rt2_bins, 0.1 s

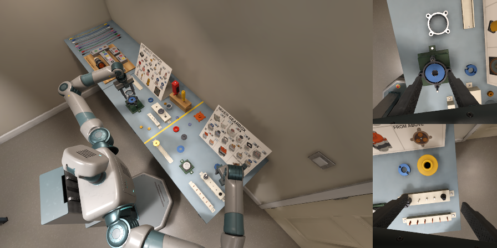R 602 -239 153, 0 0 -100, 0 -100 0, 128. L 294 629 144, 0 0 -100, 97 26 0, 62. Base. Camera 345 -317 1173, 20 45 -87, 91 -42 -1

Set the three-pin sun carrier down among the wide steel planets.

0 128 128 128 128 128 128 0 133 122 132 128 128 128 122 128 128 128
